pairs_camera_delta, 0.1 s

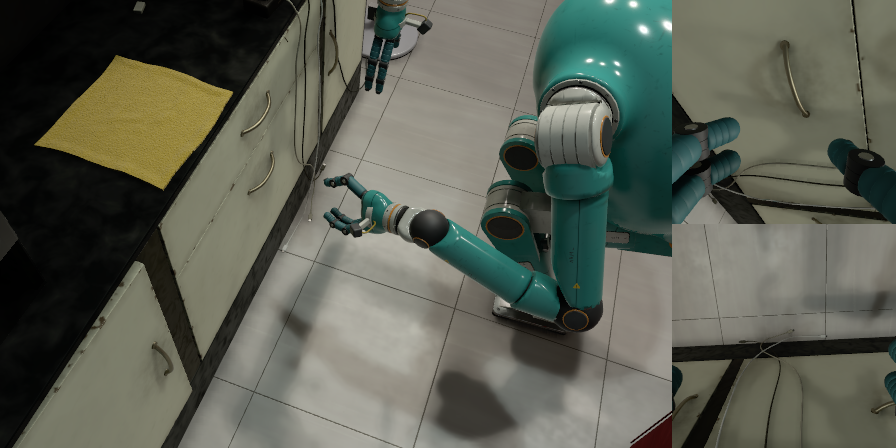R 103 -338 1369, -4 58 81, -35 76 -55, 126, tips 0 -75 146, 12 74 147, -12 74 147. L -8 -51 1346, -77 -26 58, -8 -86 -50, 56, tips 0 37 146, 12 -36 147, -12 -36 147. Camera 1363, 4 -58 -81

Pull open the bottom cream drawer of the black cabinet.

R: position x=+0 y=+0 z=+0 | L: position x=-8 y=-7 z=+24 rotation rx=+6.7 ry=-5.4 rz=-2.6 grip=+1 thumb thumb_x=+0 thumb_y=+1 thumb_z=+0 index index_x=+0 index_y=+0 index_z=+0 middle middle_x=+0 middle_y=+0 middle_z=+0
